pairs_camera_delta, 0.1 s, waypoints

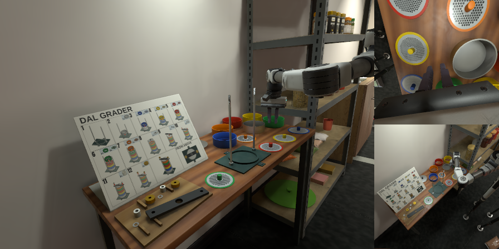R 431 -19 1056, 8 95 30, -84 -9 53, 19. Base. Camera 407, -9 -95 -30

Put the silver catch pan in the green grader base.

position x=-5 y=-7 z=+8 rotation rx=-0.1 ry=-0.5 rz=-0.2
